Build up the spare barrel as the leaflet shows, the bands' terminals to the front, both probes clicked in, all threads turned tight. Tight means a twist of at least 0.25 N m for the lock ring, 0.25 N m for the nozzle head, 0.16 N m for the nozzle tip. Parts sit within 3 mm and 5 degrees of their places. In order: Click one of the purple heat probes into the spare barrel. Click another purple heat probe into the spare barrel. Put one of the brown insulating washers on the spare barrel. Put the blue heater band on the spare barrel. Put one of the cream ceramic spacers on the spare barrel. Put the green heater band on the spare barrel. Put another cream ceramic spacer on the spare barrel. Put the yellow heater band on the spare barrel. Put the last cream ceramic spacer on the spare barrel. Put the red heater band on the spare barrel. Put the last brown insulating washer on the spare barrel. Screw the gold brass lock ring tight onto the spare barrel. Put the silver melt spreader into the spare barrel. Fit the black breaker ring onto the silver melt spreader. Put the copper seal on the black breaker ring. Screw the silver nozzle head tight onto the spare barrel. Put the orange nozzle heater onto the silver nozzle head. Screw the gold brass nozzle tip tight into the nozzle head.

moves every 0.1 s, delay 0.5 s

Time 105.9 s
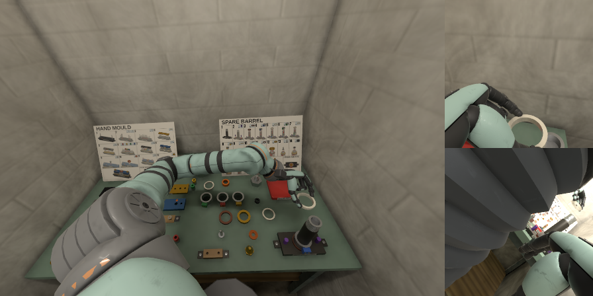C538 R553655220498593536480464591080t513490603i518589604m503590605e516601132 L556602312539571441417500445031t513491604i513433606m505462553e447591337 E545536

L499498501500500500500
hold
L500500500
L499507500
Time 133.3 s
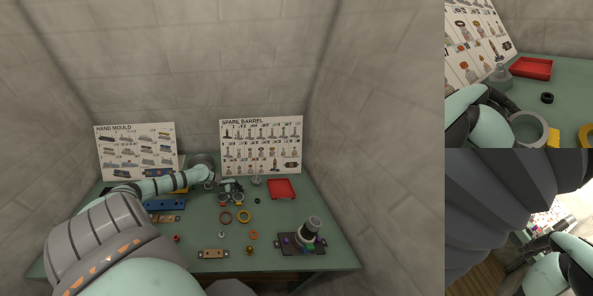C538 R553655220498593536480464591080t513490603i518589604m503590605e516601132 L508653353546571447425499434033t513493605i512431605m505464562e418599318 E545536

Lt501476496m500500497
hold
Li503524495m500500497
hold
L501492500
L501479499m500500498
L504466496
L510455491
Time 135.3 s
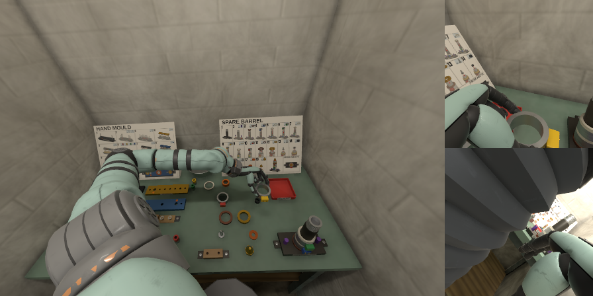C538 R553655220498593536480464591080t513490603i518589604m503590605e516601132 L531614333546571447425500434031t512491605i512433605m505463553e419576332 E545536

L534496468
L524506477
L514509486
L505504494
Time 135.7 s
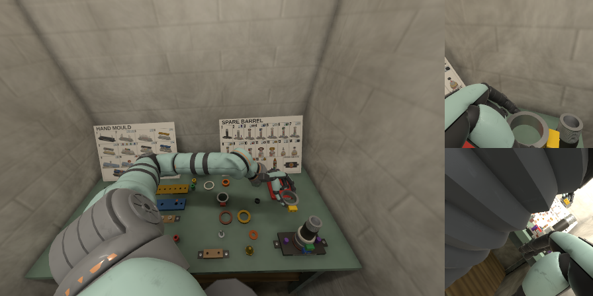C538 R553655220498593536480464591080t513490603i518589604m503590605e516601132 L548606318546571447425500434031t512491605i512433605m505463553e435586337 E545536

hold
hold
hold
L498506499498499499500
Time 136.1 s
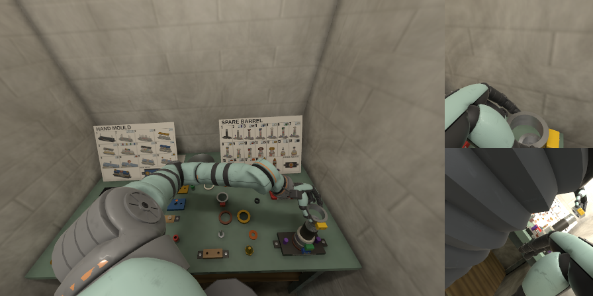C538 R553655220498593536480464591080t513490603i518589604m503590605e515601132 L561606306546571447425499434031t512491605i512433605m505463553e453595336 E545536

L497515499496499498500
L497519499497499498500
L498522500
L500524500
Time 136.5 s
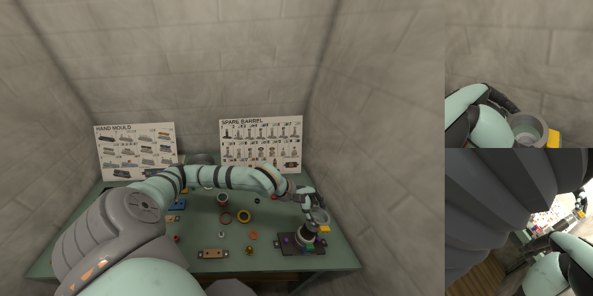C538 R553655220498593536480464591080t513490603i518589604m503590605e516601132 L562607305546571447425499434031t512491605i512433605m505463553e455597335 E545536

L500524499
L499526499
L500526500
L500520500
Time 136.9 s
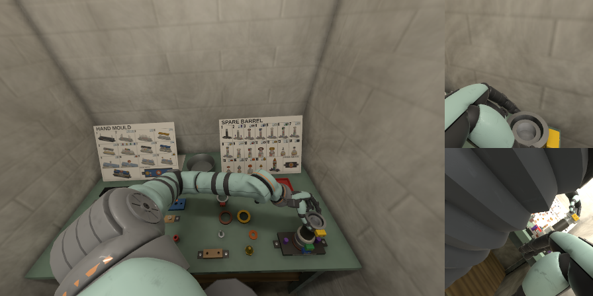C538 R553655220498593536480464591080t513490603i518589604m503590605e516601132 L561614305548568445426498433031t512491605i512433605m505463553e452600332 E545536

L499513500
L499506500
hold
hold
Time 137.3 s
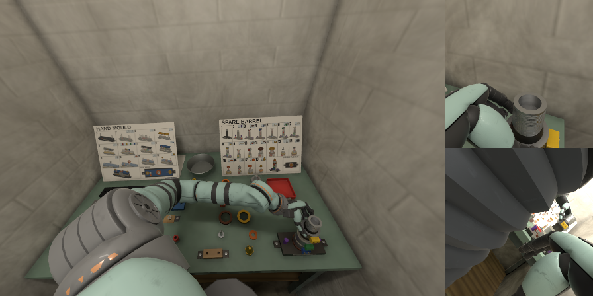C538 R553655220498593536480464591080t513490603i518589604m503590605e516601132 L561626305548568444425498433031t512491605i512433605m505463553e450605327 E545536

Lt501488499i501512499
Lt499500500i500501500
Lt500501500i500499500
Lt500501500i500499500
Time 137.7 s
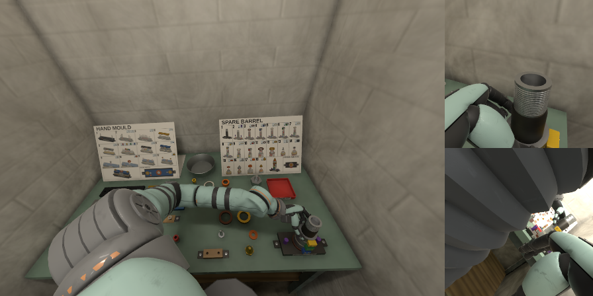C538 R553655220498593536480464591080t513490603i518589604m503590605e516601132 L561632305548568445426499433031t512491605i512433605m505463553e449608325 E545536

Lt500501500i500498500
Lt500502500i500498500
Lt500507500i500491500m500501503
Li500493500m500500505
Lt500503500m500500505
Lm500500505
Lm500500505
hold
Lm500500502
hold
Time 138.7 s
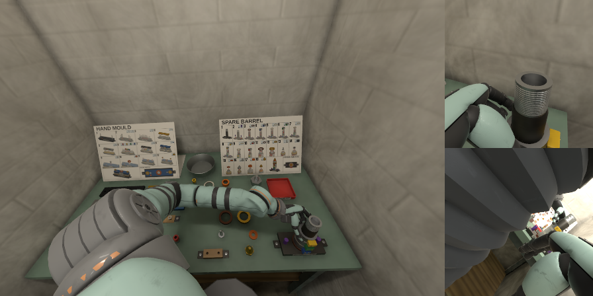C538 R553655220498593536480464591080t513490603i518589604m503590605e516601132 L561632305548568445426499433043t512499605i512424606m505463555e449608325 E545536

hold
hold
hold
hold
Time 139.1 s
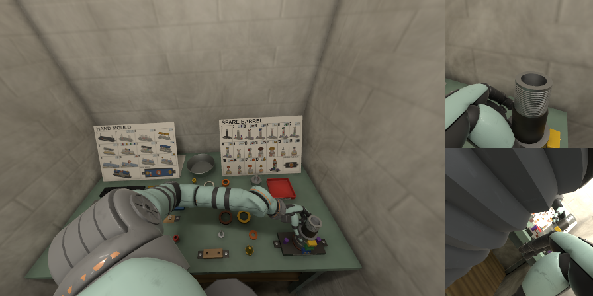C538 R553655220498593536480464591080t513490603i518589604m503590605e516601132 L561632305548568445426499433044t512499605i512423606m505463562e449608325 E545536

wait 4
L497495503
L493489507
L488482513
L484476518
L484476519
L486480516
L491486510
hold
